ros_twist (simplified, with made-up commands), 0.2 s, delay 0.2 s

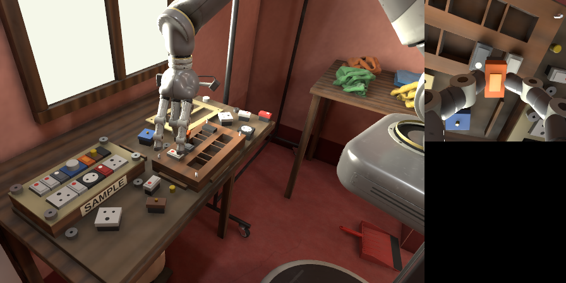R 553 255 134, -10 5 -99, -56 82 9, 18, tips 0 -22 175, 30 97 176, 0 19 177, -30 97 176. Camera 4 662 566, 59 -57 -57, -66 -75 7

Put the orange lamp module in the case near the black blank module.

twist: {linear: {x: 0.042, y: -0.151, z: -0.041}, angular: {x: -0.03, y: 0.04, z: -0.50}}
gripper: {position: 0.003}
thumb: {thumb_x: 0.000, thumb_y: 0.000, thumb_z: 0.000}
index: {index_x: 0.000, index_y: 0.000, index_z: 0.000}
middle: {middle_x: 0.000, middle_y: 0.000, middle_z: 0.000}
ring: {ring_x: 0.000, ring_y: 0.000, ring_z: 0.000}
